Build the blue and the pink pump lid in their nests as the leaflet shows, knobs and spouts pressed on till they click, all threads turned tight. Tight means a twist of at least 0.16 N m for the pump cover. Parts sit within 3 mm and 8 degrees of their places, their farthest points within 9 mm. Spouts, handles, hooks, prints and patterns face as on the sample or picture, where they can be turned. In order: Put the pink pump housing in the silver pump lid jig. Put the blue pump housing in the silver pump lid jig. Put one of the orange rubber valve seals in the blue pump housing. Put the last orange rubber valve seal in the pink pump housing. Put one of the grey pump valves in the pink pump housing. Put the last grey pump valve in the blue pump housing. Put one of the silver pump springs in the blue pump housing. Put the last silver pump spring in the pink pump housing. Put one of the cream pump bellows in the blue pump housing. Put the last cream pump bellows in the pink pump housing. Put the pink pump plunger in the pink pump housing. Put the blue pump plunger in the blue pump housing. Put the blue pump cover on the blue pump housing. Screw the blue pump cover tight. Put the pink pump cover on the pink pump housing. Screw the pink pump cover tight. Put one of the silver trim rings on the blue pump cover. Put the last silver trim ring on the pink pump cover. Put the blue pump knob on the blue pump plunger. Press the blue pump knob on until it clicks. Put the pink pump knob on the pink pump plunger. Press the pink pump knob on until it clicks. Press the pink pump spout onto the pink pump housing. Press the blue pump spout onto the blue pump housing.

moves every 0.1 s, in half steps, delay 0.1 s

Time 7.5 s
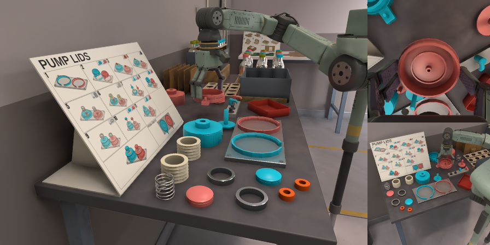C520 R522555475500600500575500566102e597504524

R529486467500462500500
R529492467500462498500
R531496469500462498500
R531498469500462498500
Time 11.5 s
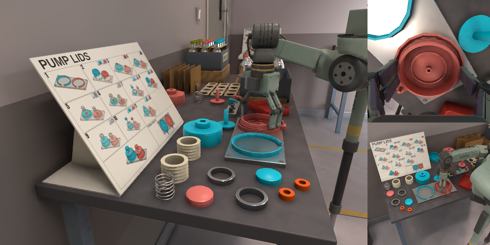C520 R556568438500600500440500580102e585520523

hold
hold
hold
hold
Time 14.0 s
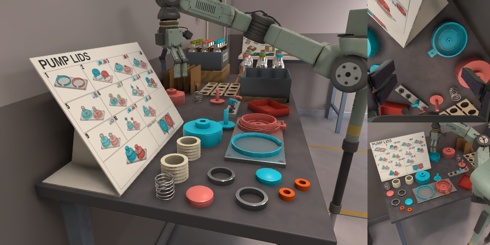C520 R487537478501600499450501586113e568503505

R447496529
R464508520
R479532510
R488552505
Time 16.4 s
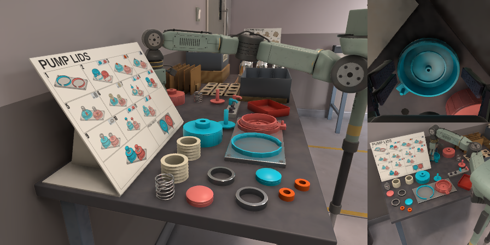C520 R474570486500600500453500588113e561520504

hold
hold
hold
hold
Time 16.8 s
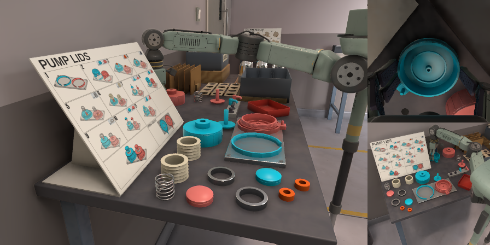C520 R473570486500600500453500588103e561520504

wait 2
R500478500
R500452500
R500420498
R500402498
R500390500e495444470
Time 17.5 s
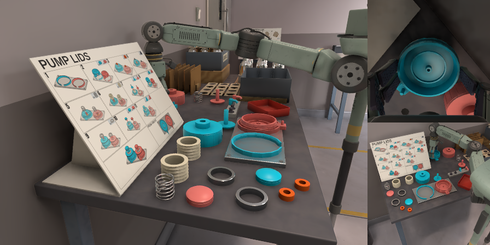C520 R474562486500600500453500588103e561516502

R500384500e494438462
R502382498e492442457
R505384493e493444452
R513390485
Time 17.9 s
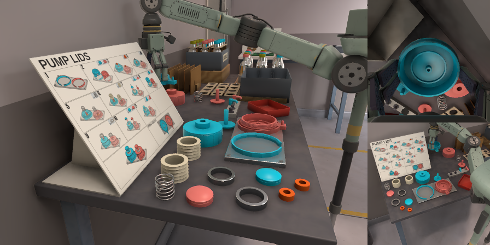C520 R474538486500600500453500588103e559504495

R520392476
R529404467
R534422462e519454484
R541452452500498500500e529462509
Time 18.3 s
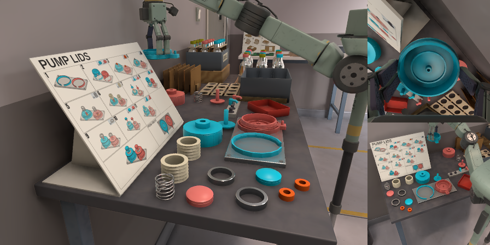C520 R478516481500600500453500588103e559494487

R549478445e535478529
R553500443500498498500e534492539
R549510447e527498533
R552526441498498498500e528502537
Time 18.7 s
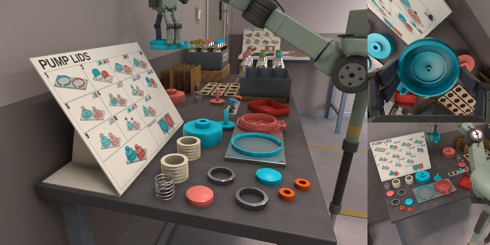C520 R487510471500600501452499588103e566488491

R558542434
R563552429498498498500
R567558425498496498500
R567558423e517512526
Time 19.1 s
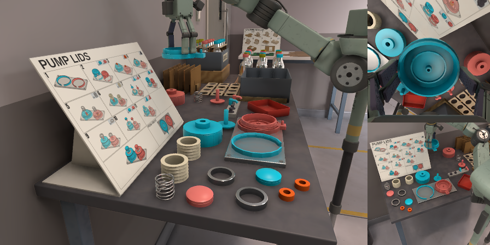C520 R499517458500600501451499587103e571489499

R565558423e512506517
R567558423498498498500e507508511
R567558423e497516508
R567558423498498500500e478538506
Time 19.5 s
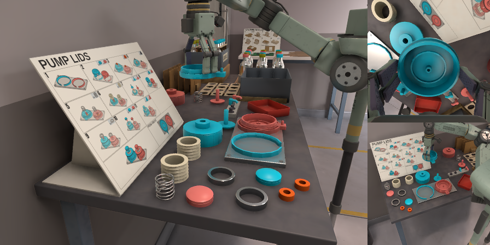C520 R512529442500600501450499586103e574491503

R569560421498498500500e472540501
R567560423498496498500e475526492
R569558423
R569556423
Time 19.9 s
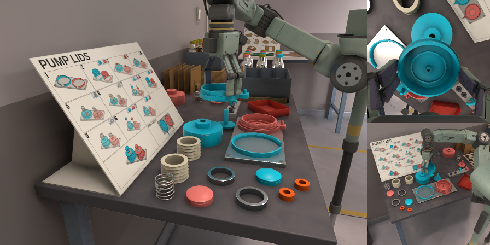C520 R526541426500600501448499585103e570497503

R567556423500498500500e455532472
R561554430e453536468
R552550439498498498500
R538542454498498498500
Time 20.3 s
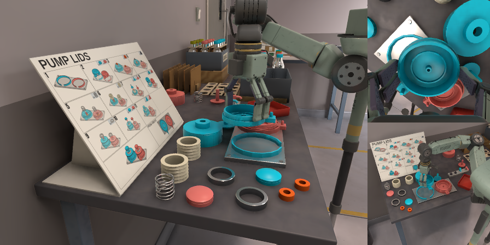C520 R540553411500600501447499585103e562501497

R525532469
R513520485
hold
hold
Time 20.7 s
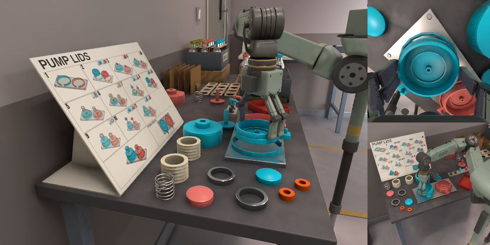C520 R546560404500600500446500584103e558503493

hold
R500512500500502500500
R500524502500504500500
R500528502
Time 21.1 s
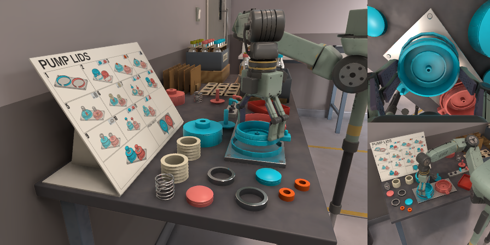C520 R546562404500600500447500585103e558504493

R498522500
R500520500
R500518500
R500510500
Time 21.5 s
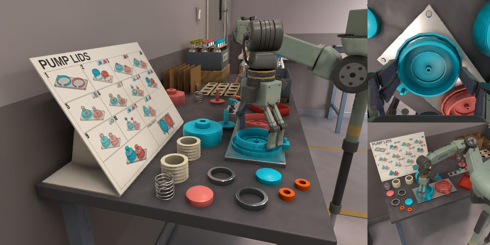C520 R546567404501600500448500585103e557506493

hold
hold
R500500500500500500513
hold
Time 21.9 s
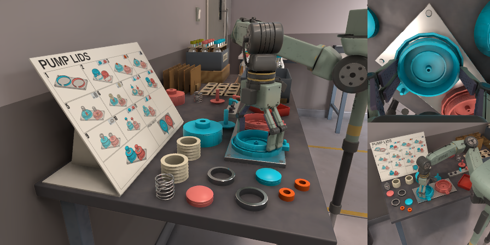C520 R546567404500600500448500585103e557507493

hold
hold
hold
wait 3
R500478500e506484499
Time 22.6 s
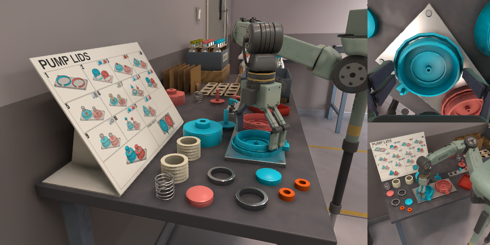C520 R546568404500600500448500585116e557507493

R500456496500500500460e508474495
R500444484500496500460e500472484
R501450468500492500460
R502472441500486500460
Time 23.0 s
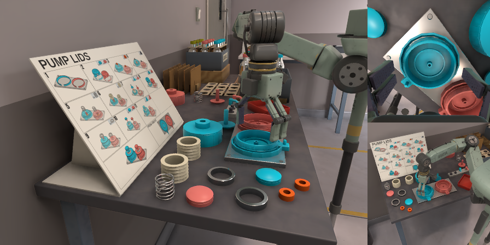C520 R546560403500600500447500585113e558503492

R502494419500478500460
R504510401500472500460e454500404
R504516393500472502460e458502396
R505518387498470502463e463504391
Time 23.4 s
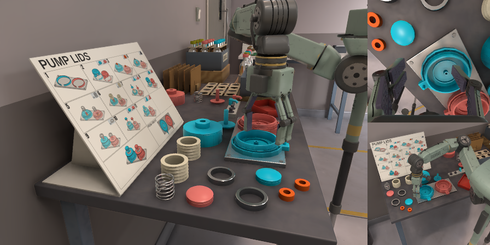C520 R546557387501600500435500576079e550501477

R505520387498470500500
R504522395498472500500
R503522405498474500500
R501522430498482502500e491512433
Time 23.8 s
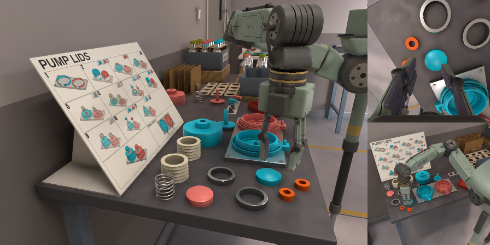C520 R547561365501600501421500561043e543504455

R501520454498488502500
R500514478498494500500
hold
hold
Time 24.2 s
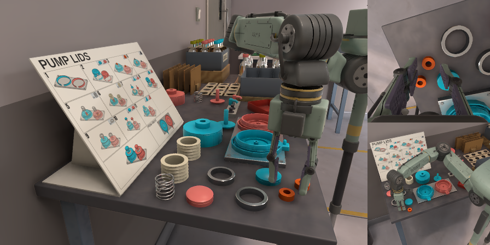C520 R548565354500600500415500553043e542506444

R500498500
hold
hold
R500512500
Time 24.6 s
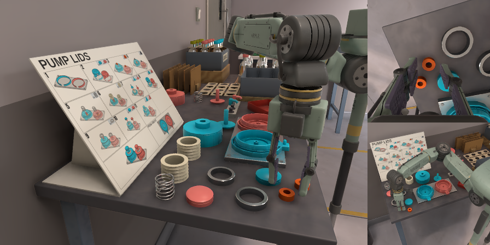C520 R548565354500600500415500553043e542506444

R500522500
R500528500
R500522500
R500514500
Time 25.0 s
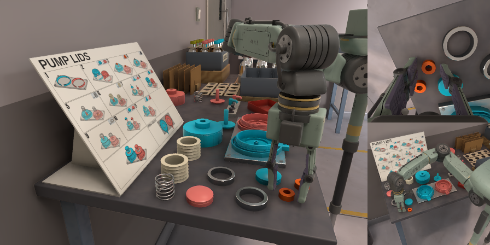C520 R548569354500600500415500553043e541508444

hold
hold
R502498500500500500482
hold
R500500500
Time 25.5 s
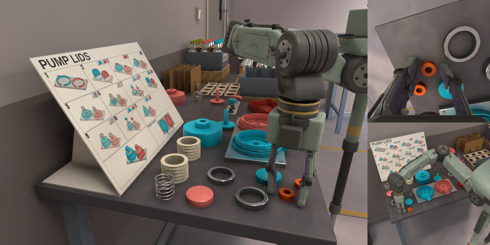C520 R548570354500600500415500553042e541509444

hold
hold
hold
hold
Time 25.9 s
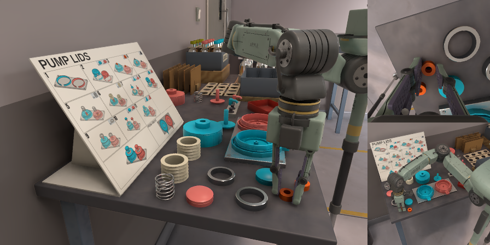C520 R548570354500600500415500553026e541509444

hold
R500480502
R501458506e509474505
R500446520500506500500
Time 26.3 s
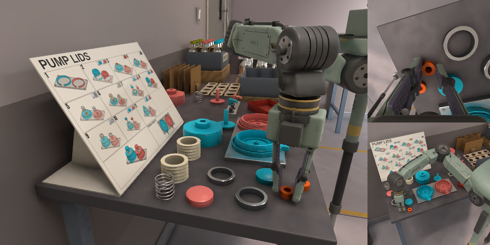C520 R548568354500600500415500553025e541509444

R498448538500514502500
R496464565500522500500
R496478587500530500500
R496490601502534500500e510514598
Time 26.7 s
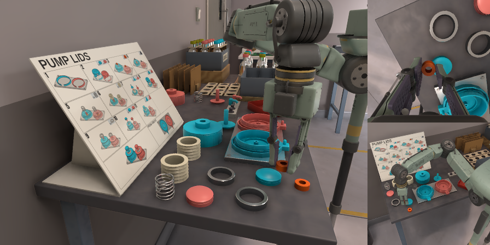C520 R547559364500600499422500563025e544503452

R496492607502538500500e514522601
R495494611502538498500e527512608
R494494607502536498500e538498605
R496494599500534498500e544498596
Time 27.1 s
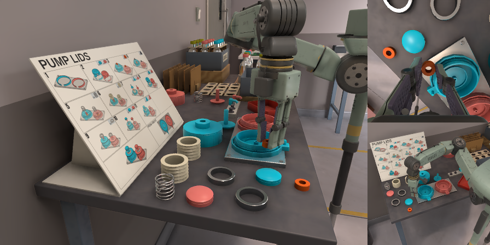C520 R546557386500600500441500581025e547505473

R497498587500532500500
R497506569502524500500
R499510546502516500500
R498508522
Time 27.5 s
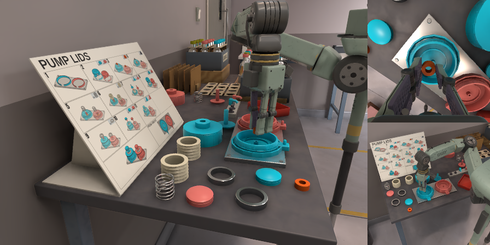C520 R546557402500600499458500591025e556505491

hold
R500500500
hold
R500502500
R500512500
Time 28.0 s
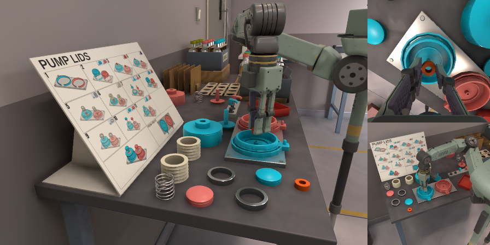C520 R546558404500600500460500592025e557506493

R500524500
R500526498
R500524500
R500518500
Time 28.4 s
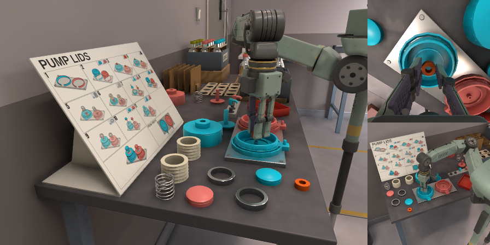C520 R546562404500600500460500592025e557508493

R500514500
R500508500
hold
hold
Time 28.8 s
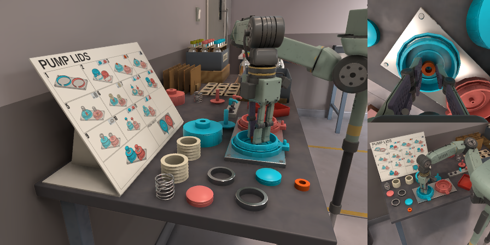C520 R546564404500600500460500592025e556509494

R500504500500500500509
hold
hold
hold
hold
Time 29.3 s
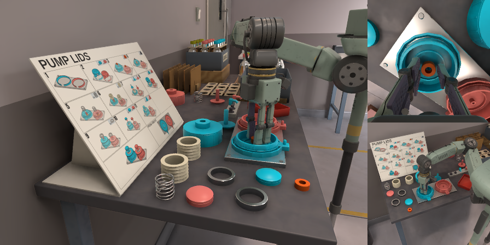C520 R546565404500600500460500592035e556510494

hold
R500494500e504488500
R500486500e504486498
R500484500
R500490500
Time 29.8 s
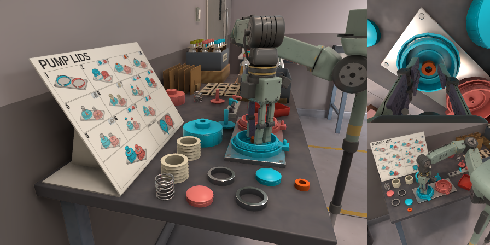C520 R546564404500600500460500592034e557508494

R500496500
hold
R500500500500500500480
hold
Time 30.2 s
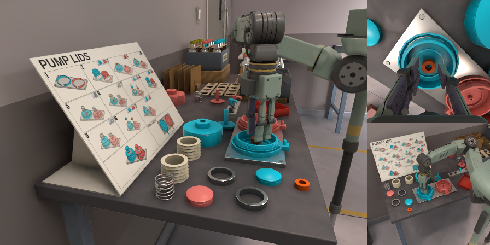C520 R546562404500600500460500592034e557508494

hold
hold
hold
hold
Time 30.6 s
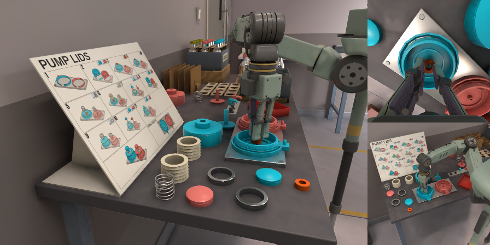C520 R546562404500600500460500592014e557508494

hold
R500506500
R500514500
R500518500
R500518500
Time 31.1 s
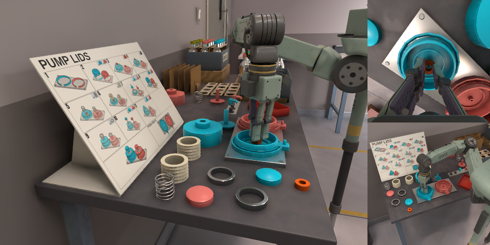C520 R546563404500600500460500592014e557508494

R500522500
R500524500
R500520500
hold
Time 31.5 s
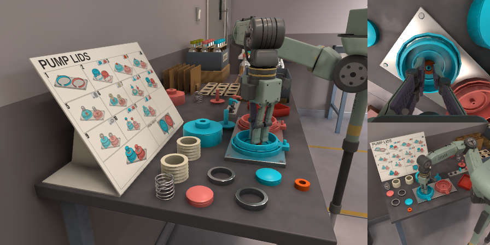C520 R546565404499600500460500592014e556509494

hold
R500500500
R500478498500500498528
R503460488500504500500
R508450475500508500500e497464474
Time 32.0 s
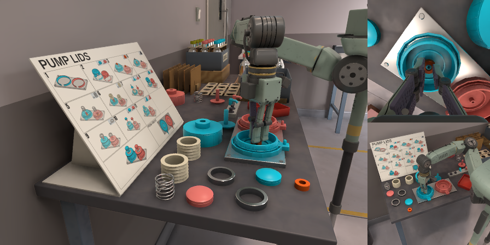C520 R546563404500600500460500592015e556509493

R514466454500514500500e490460459
R518488436500520500500e476474440
R524506417500526500500e456506420
R529514405500528500500e453510406
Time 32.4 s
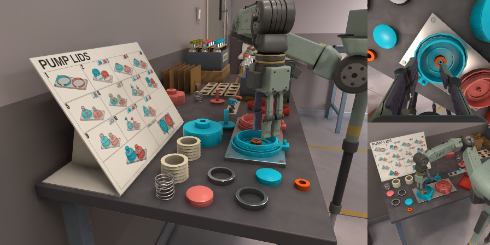C520 R548557395500600500468500595043e554502485

R530520399500530500500e462498399
R528520401500530500500e468504399
R527522409498528500500e471524406
R523522423498524500500e478522420
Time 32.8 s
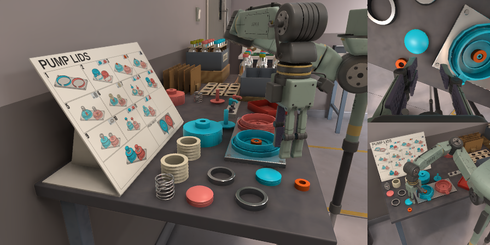C520 R554560375500600501489499599042e545503464

R517522444498518500500e488510443
R512520461498512500500
R506514481
hold
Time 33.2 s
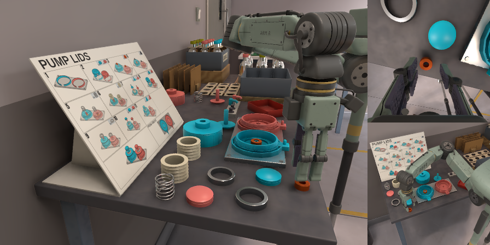C520 R558565362500600501503499600042e542506451

hold
hold
R498512500
R498522500
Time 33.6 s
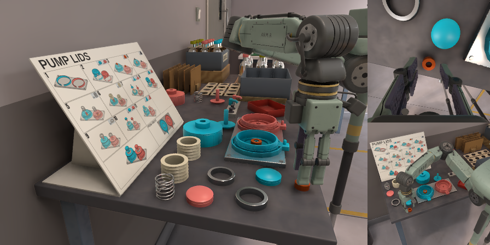C520 R558565362500600500503500600042e542507451

R500526500
R500522500
R500514500
hold
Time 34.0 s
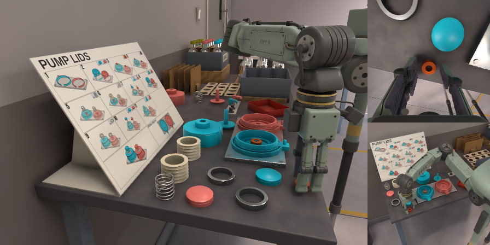C520 R558570361500600500503500600042e541509450

hold
R500500500500500500482
hold
hold
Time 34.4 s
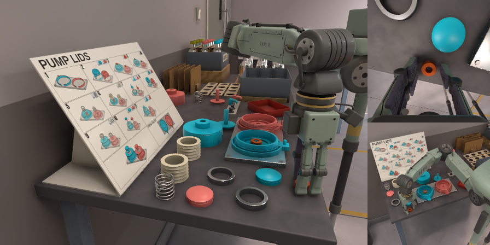C520 R558570362500600500503500600040e541509451

hold
hold
hold
hold
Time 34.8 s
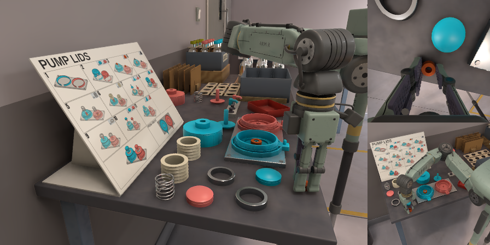C520 R558570362500600500503500600025e541509450

hold
R500478502
R501456506
R498442522500502500500e512468523
R498450544500506500500
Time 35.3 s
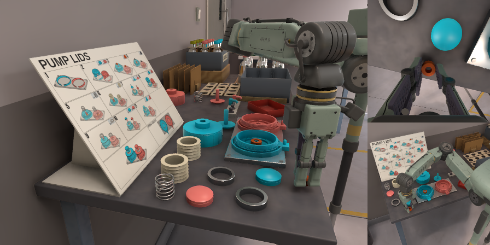C520 R558566362500600500503500600025e542508451

R497464571500508500500
R499480593500510500500
R498490607502510500500
R497494613502510500500e537504613
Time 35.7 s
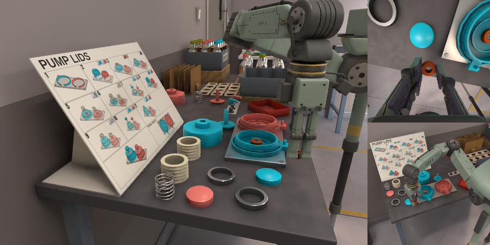C520 R558558375500600499508501600025e545504465

R497496615502512500500e546508616
R497496613502512498500e551516612
R497496615502512498500e559522611
R497498617502510500500e569524608
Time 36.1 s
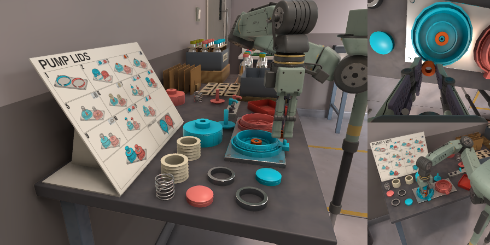C520 R557557398500600500516501599025e554506488

R497498615502510500500e576528603
R497498611502510500500e581528592
R496498607502510500500e597504585
R497500595502510498500e595494571
